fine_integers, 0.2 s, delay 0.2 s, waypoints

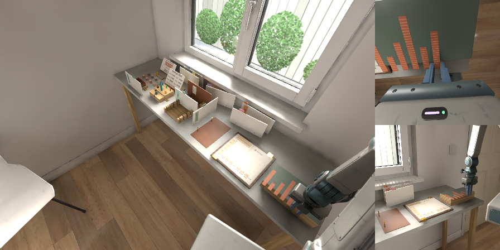R 389 -59 824, 0 0 -100, -28 -96 0, 15. Base. Camera -10 192 1541, 57 36 -74, 53 -85 0
38860,-5892,82433,31093,-4422,-19,1474,0,0,0

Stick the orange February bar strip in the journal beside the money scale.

38872,-5897,83021,31109,-4299,-14,1255,0,0,0
